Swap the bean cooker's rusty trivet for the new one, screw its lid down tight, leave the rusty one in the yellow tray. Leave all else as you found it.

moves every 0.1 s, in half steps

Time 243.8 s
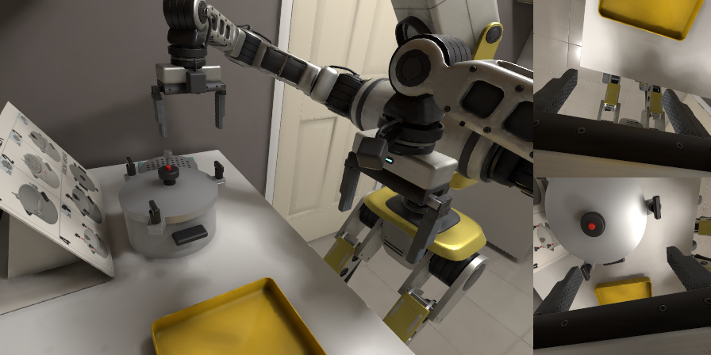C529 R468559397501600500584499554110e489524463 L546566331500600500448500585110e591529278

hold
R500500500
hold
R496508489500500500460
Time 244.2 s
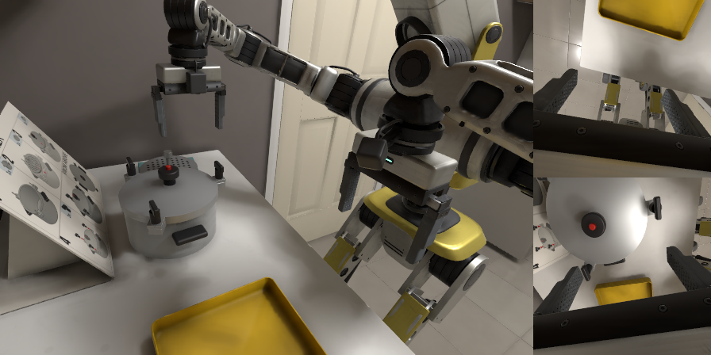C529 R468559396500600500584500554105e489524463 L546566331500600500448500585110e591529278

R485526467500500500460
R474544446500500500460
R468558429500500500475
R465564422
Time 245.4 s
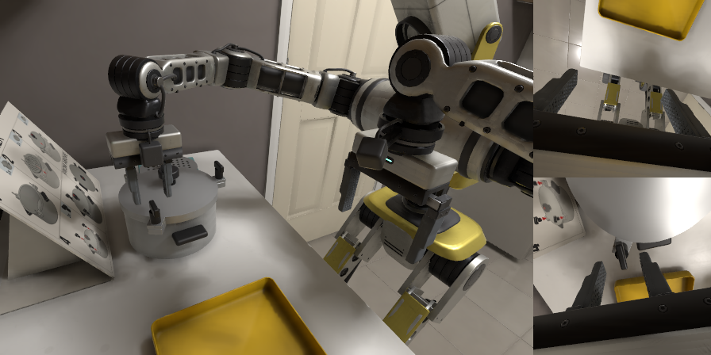C529 R455583367500600500584500554045e484532433 L546566331500600500448500585110e591529278

R500516500
R500530500500502500500
R500532500
R504522499
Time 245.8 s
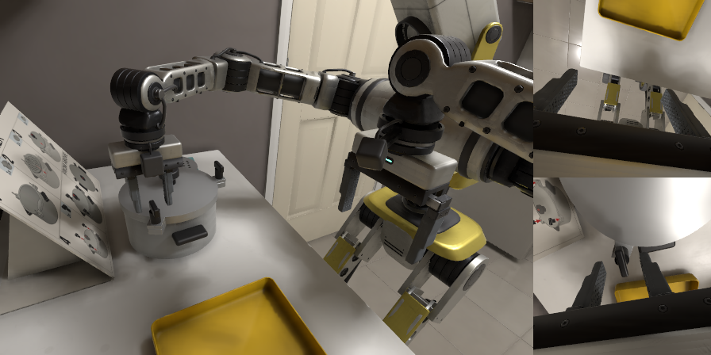C529 R455587367500600500584500553045e484534433 L546566331500600500448500585110e591529278

R522510489500498500500
R540502482500494500500e502492499
R547498488500492500500e502486506
R541498505500492500500e500494522
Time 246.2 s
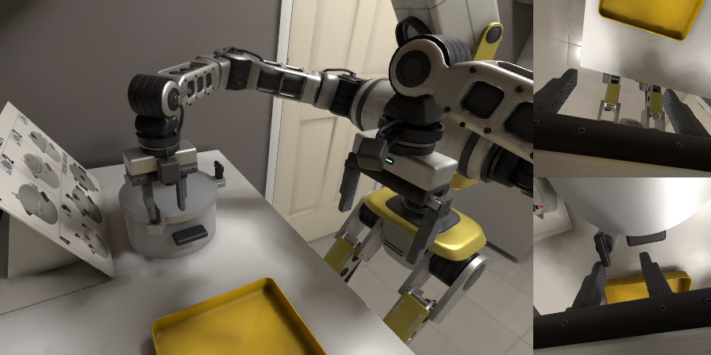C529 R462588365499600500582501557046e484533434 L546567331500600500448500585110e591529278

R532498532499492498500e497498542
R520498555499492498500
R486498562500494500500
R453500555502494499500
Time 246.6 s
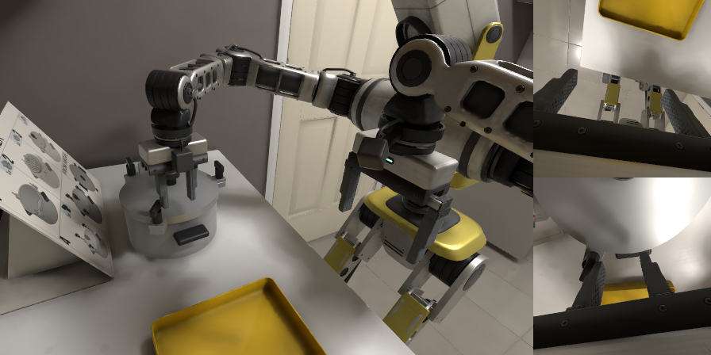C529 R465588374500600499579501561045e483533444 L546566331500600500448500585110e591529278

R442500534502494499500
R451500502500494500500
R466500468500494500500
R484500448500492500500
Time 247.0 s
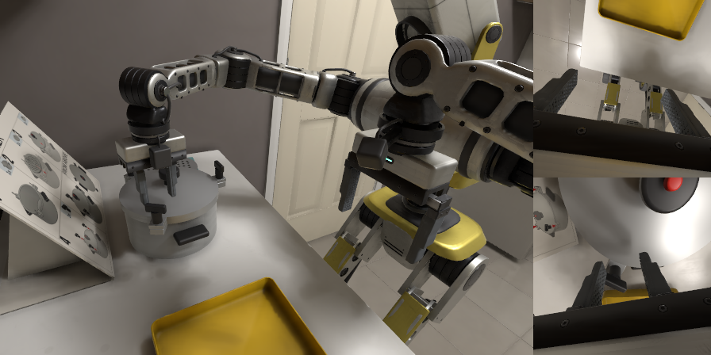C529 R454588374501600500576500565045e483534441 L546566331500600500448500585110e591529278

R518500443500492500500
R549500450501492502500
R557500475499492503500
R545498504498492501500
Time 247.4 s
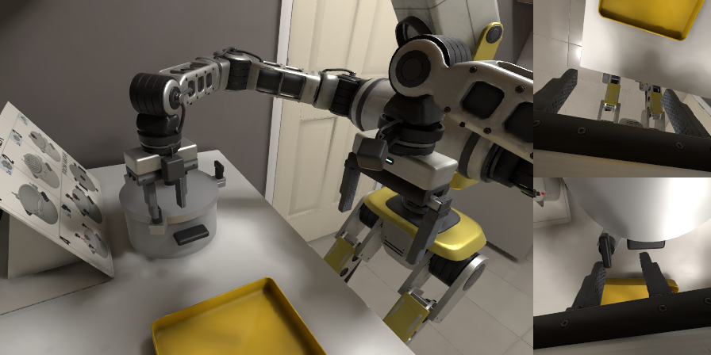C529 R463588366499600500572500570045e483534435 L546567331500600500448500585110e591529278

R527498536499492498500
R511498556499492498500
R476498559500494500500
R444500548502494499500
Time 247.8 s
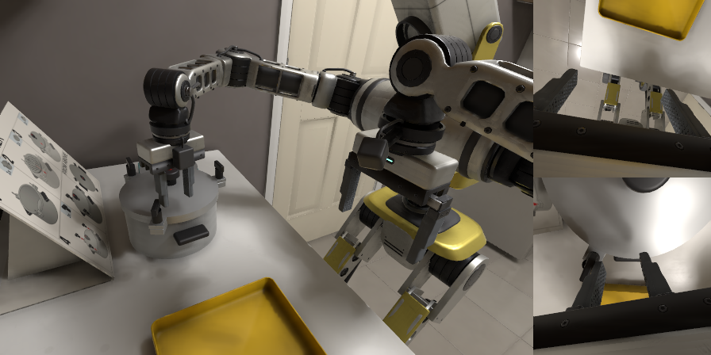C529 R462588376500600499567501574045e483534445 L546566331500600500448500585110e591529278

R438500522502494499500
R452500493500494500500
R473500464501494502500
R492500447501492502500
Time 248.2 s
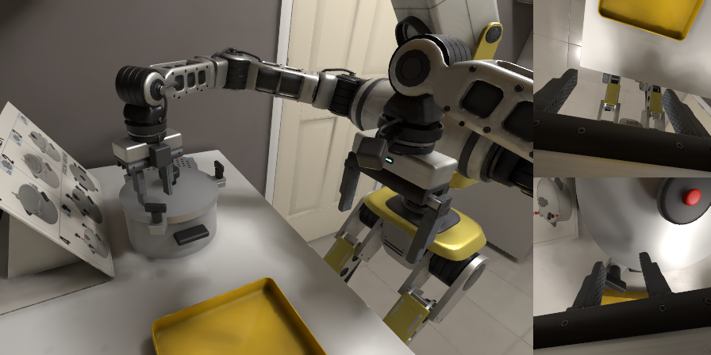C529 R453588374500600500564500577045e483535441 L546566331500600500448500585110e591529278

R528500446500492500500
R557500458500492500500e504488483
R561500485500492500500
R544500513500492500500
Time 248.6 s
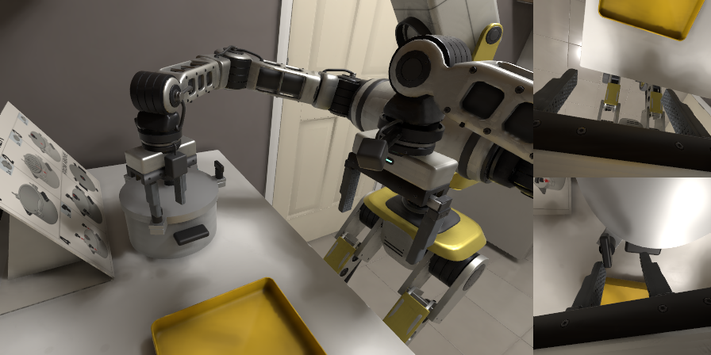C529 R463588368500600501559500581045e484533436 L546567331500600500448500585110e591529278

R521500541498492501500
R501500558499492498500
R468500556501494497500
R438500540502494499500
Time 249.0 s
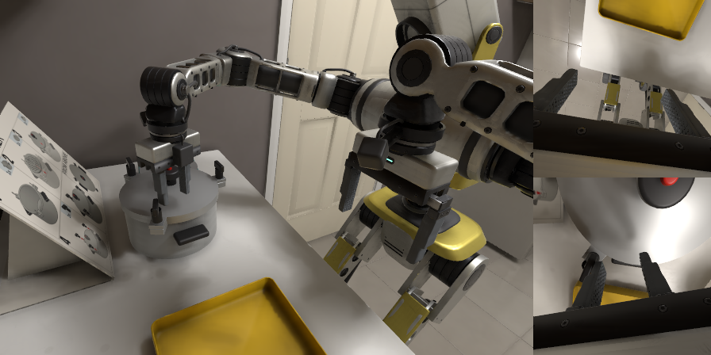C529 R462588376500600500555500584045e483534445 L546566331500600500448500585110e591529278

R436500512500494500500
R455500485500494500500
R479500459501494502500
R500500446501492502500
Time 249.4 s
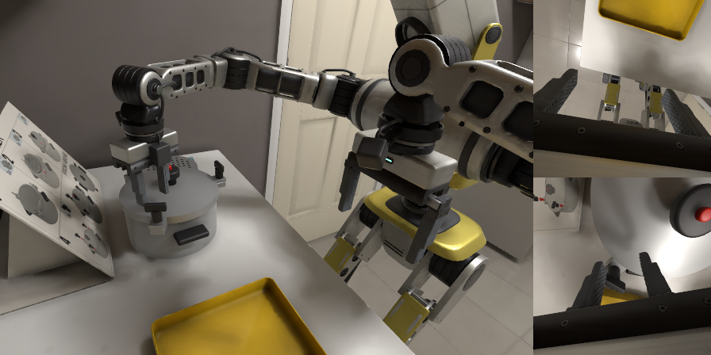C529 R452587375500600500551500586045e483535440 L546566331500600500448500585110e591529278

R538500455500492500500
R561500474500494500500
R526500485500494500500
R474500489
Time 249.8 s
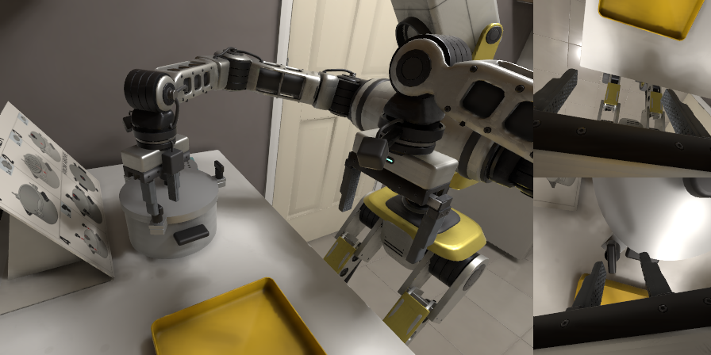C529 R458587368500600500546500589045e483534436 L546566331500600500448500585110e591529278

R465502492
hold
R498500501
R501500502498500501460
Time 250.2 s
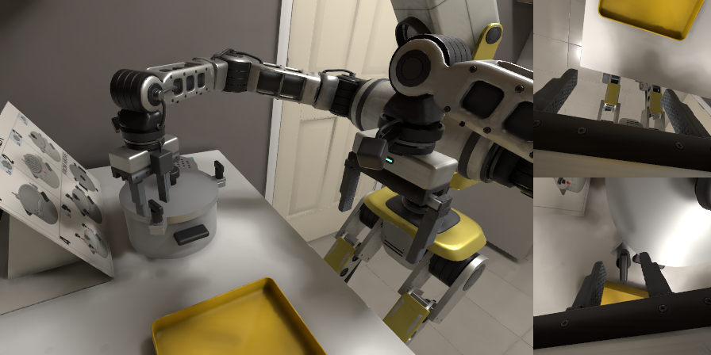C529 R455588367500600500546500589045e484535433 L546566331500600500448500585110e591529278

R500502500500500500460
R500500500500500500463
hold
hold
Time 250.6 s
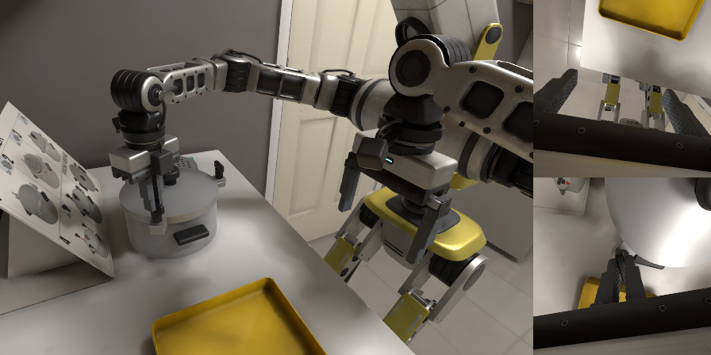C529 R455588367500600500546500589009e484535434 L546566331500600500448500585110e591529278

R500496500
R499494498
R499494498
hold
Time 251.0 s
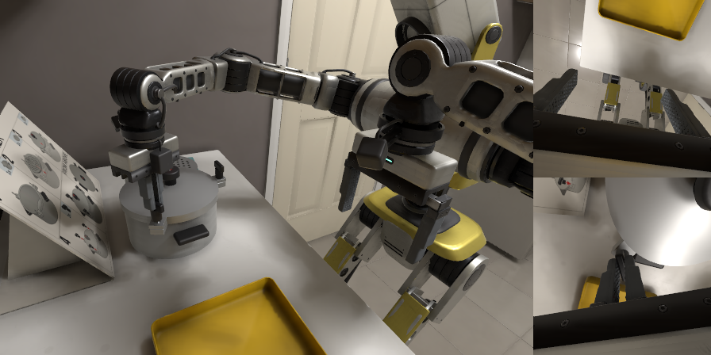C529 R455587367500600500546500589009e484535433 L546566331500600500448500585110e591529278

hold
hold
R500476500
R501454497
R506458489
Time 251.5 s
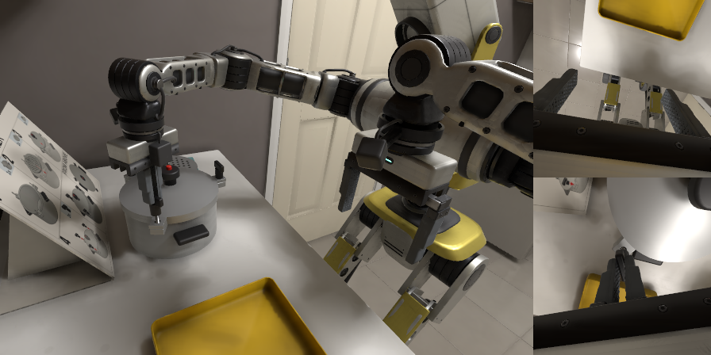C529 R455582367500600500546500589009e484532433 L546566331500600500448500585110e591529278

R512484480
R521524466
R529560454
R534584446
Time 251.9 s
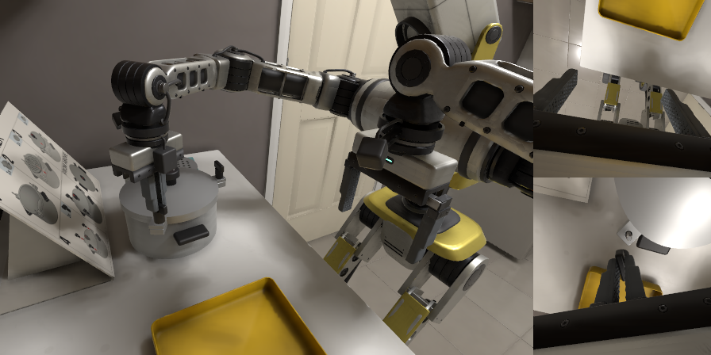C529 R458584362500600500546500589009e485534428 L546566331500600500448500585110e591529278

R534590446
R528596452
R524600463e508542465
R515594477
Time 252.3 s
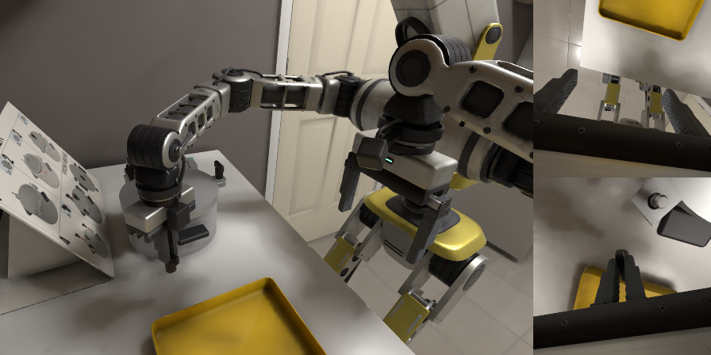C529 R466606350500600500546500589009e486543419 L546566331500600500448500585110e591529278

R508580488
R502556495
R501534497
R500514500
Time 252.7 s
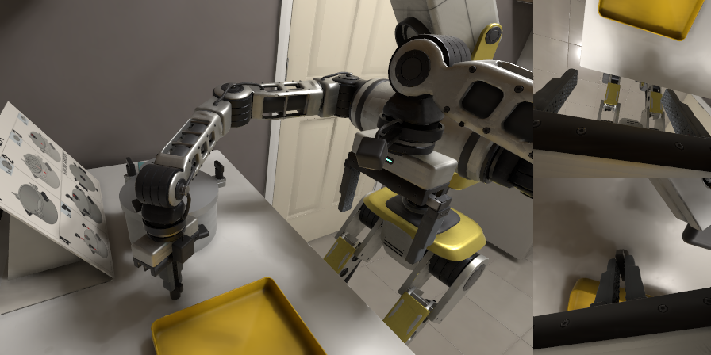C529 R467619348500600500546500589009e487550416 L546566331500600500448500585110e591529278

hold
hold
R498500501500500500523
hold
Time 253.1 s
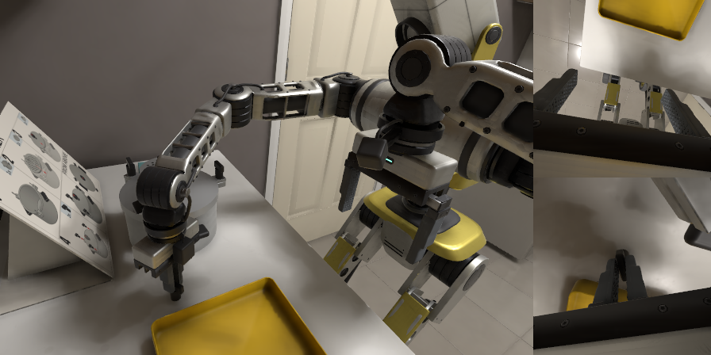C529 R467619348500600500546500589011e487550416 L546566331500600500448500585110e591529278

R500500500
hold
R500488500500500500513
R500464500
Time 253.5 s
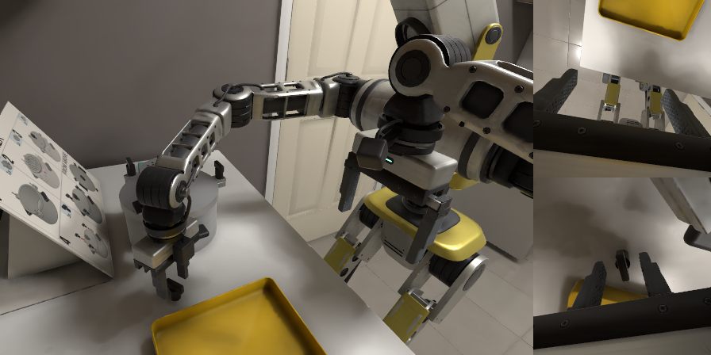C529 R466619349500600500546500589045e487550416 L546566331500600500448500585110e591529278

R497436503500502500500
R494414511
R485406523500506500500
R477408539500510500500
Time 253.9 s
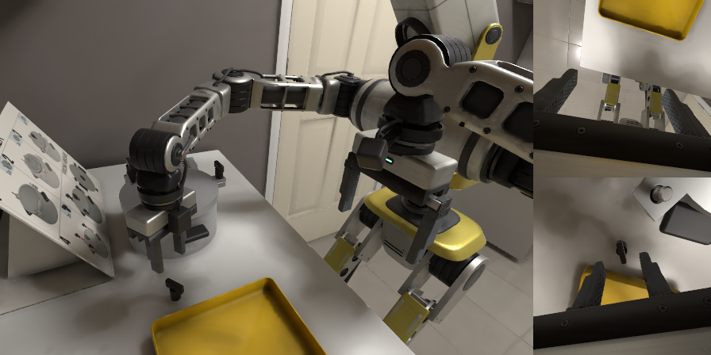C529 R465602351500600500548500588045e486541420 L546566331500600500448500585110e591529278

R466422554502512499500
R456438569502516499500
R450456580500518500500
R446468586500520500500
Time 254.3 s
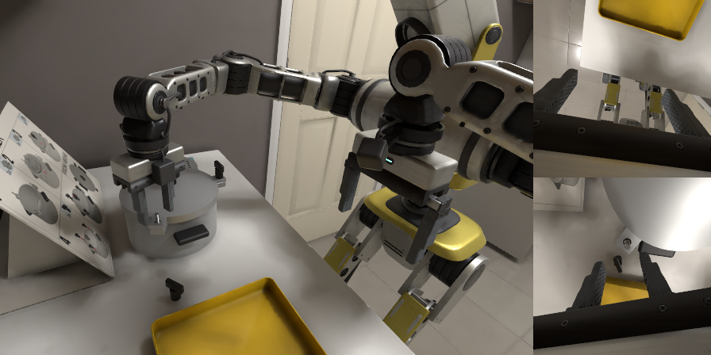C529 R456588365499600500558500582045e484535432 L546566331500600500448500585110e591529278

R445476589499520498500
R445478589500520500500
R443478589500520500500
R442480587502522499500
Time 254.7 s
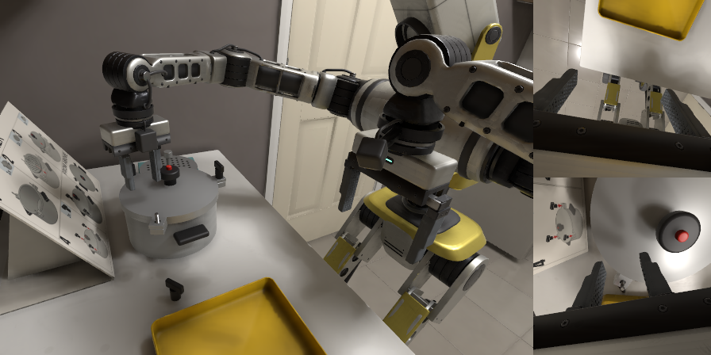C529 R446584382500600499568501574045e483534445 L546566331500600500448500585110e591529278

R444480587502522499500e503490535
R444478587500520500500e504490533
R446480586501518502500e505492528
R449488583501518502500e502498521
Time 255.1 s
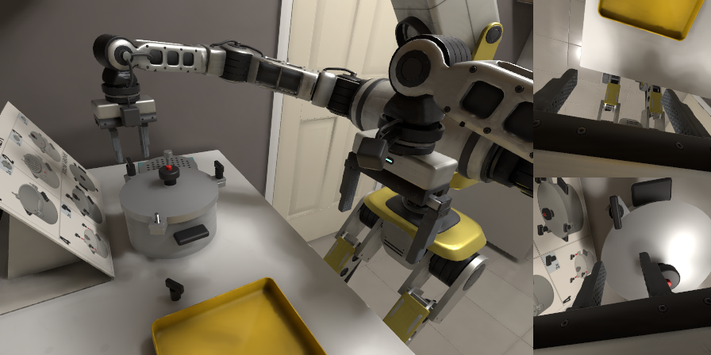C529 R433579400500600499578500562045e484532452 L546566331500600500448500585110e591529278

R459502564500516500500e503500514
R475524540500510500500e499510509
R488530518
R496518506
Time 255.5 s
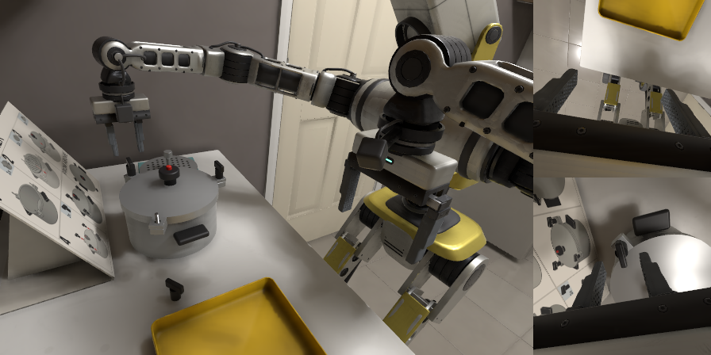C529 R426582412500600499584500554045e484534454 L546566331500600500448500585110e591529278

hold
hold
hold
R499514498
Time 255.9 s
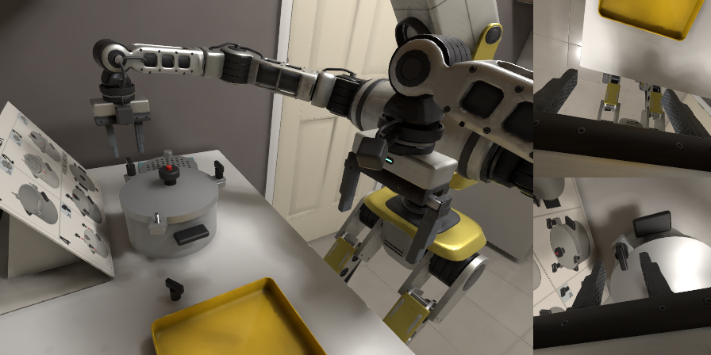C529 R426583412500600500584500555045e484534454 L546566331500600500448500585110e591529278

R501528497
R501532497
R504524499
R522512489500496500500
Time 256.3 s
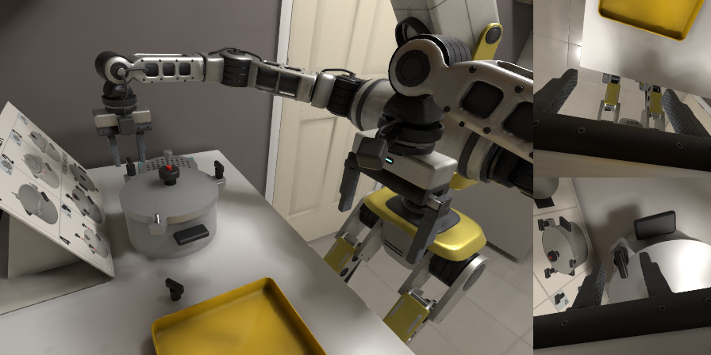C529 R427589412500600500584500555045e484536455 L546566331500600500448500585110e591529278

R540500482500494500500
R548496490500492500500
R543498506500492500500
R532500532499494498500
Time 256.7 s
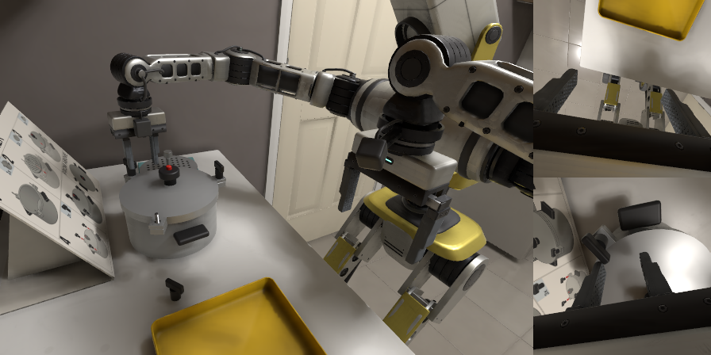C529 R436588411499600500580501559045e486536462 L545566331500600500448500585110e591529278

R519500553499494498500
R484500562502492499500
R453500555502492499500
R443500531502494499500
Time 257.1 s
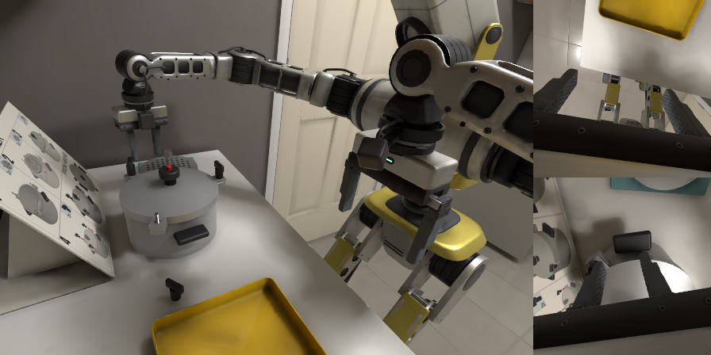C529 R431588423500600500577500564045e488537468 L546566331500600500448500585110e591529278

R452500499500494500500
R468500468500492500500
R484500448501492502500
R518500441501492502500
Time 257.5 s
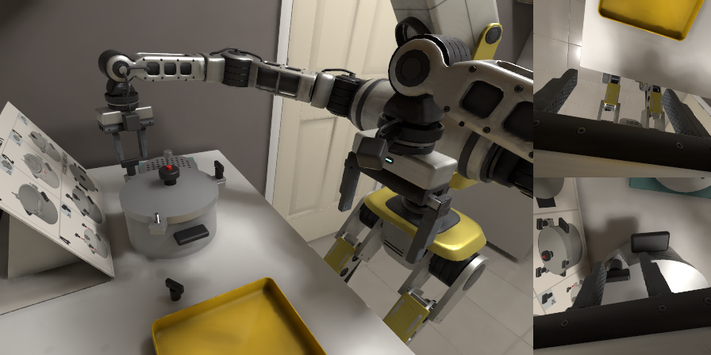C529 R426588416500600501574499568044e485537458 L546566331500600500448500585110e591529278

R547498449498494501500
R556498473498492501500
R544498508500492500500
R527500536499492498500
